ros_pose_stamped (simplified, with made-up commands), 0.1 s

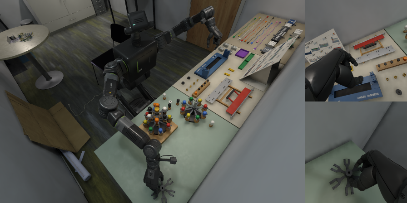R 701 -482 62, 27 11 -96, 39 -92 0, 23, tips 15 20 124, 15 73 126, 7 44 74, -10 40 66, -22 39 59. L 399 402 279, 3 -20 -98, -99 -15 0, 19, tips 15 -23 125, 15 -71 126, 6 -43 74, -10 -41 66, -21 -39 60. Base. Camera 788 -553 913, -46 40 -80, 71 70 -6
right_pose: {position: {x: 0.7012, y: -0.4821, z: 0.0621}, orientation: {x: -0.970, y: -0.195, z: -0.144, w: 0.030}}
right_gripper: {position: 0.0234}
right_thumb: {thumb_x: 0.0147, thumb_y: 0.0200, thumb_z: 0.1244}
right_index: {index_x: 0.0152, index_y: 0.0730, index_z: 0.1259}
right_middle: {middle_x: 0.0065, middle_y: 0.0437, middle_z: 0.0744}
right_ring: {ring_x: -0.0098, ring_y: 0.0399, ring_z: 0.0658}
right_little: {little_x: -0.0215, little_y: 0.0390, little_z: 0.0593}
left_pose: {position: {x: 0.3992, y: 0.4021, z: 0.2788}, orientation: {x: 0.755, y: -0.648, z: 0.078, w: 0.065}}
left_gripper: {position: 0.0195}
left_thumb: {thumb_x: 0.0152, thumb_y: -0.0228, thumb_z: 0.1245}
left_index: {index_x: 0.0153, index_y: -0.0712, index_z: 0.1259}
left_middle: {middle_x: 0.0060, middle_y: -0.0434, middle_z: 0.0740}
left_ring: {ring_x: -0.0100, ring_y: -0.0406, ring_z: 0.0656}
left_little: {little_x: -0.0211, little_y: -0.0387, little_z: 0.0599}
base: {forward: 0.0000, left: 0.0000, turn_left: 0.000}

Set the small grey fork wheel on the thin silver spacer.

right_pose: {position: {x: 0.7030, y: -0.4877, z: 0.0600}, orientation: {x: -0.970, y: -0.195, z: -0.146, w: 0.028}}
right_thumb: {thumb_x: 0.0148, thumb_y: 0.0199, thumb_z: 0.1244}
right_index: {index_x: 0.0152, index_y: 0.0729, index_z: 0.1258}
right_middle: {middle_x: 0.0065, middle_y: 0.0431, middle_z: 0.0741}
right_ring: {ring_x: -0.0099, ring_y: 0.0398, ring_z: 0.0657}
right_little: {little_x: -0.0213, little_y: 0.0389, little_z: 0.0594}
left_pose: {position: {x: 0.3990, y: 0.4022, z: 0.2788}, orientation: {x: 0.755, y: -0.648, z: 0.078, w: 0.065}}
left_gripper: {position: 0.0197}
left_thumb: {thumb_x: 0.0155, thumb_y: -0.0226, thumb_z: 0.1245}
left_index: {index_x: 0.0151, index_y: -0.0708, index_z: 0.1258}
left_middle: {middle_x: 0.0058, middle_y: -0.0438, middle_z: 0.0737}
left_ring: {ring_x: -0.0101, ring_y: -0.0407, ring_z: 0.0652}
left_little: {little_x: -0.0208, little_y: -0.0386, little_z: 0.0599}
base: {forward: -0.0001, left: -0.0001, turn_left: 0.000}
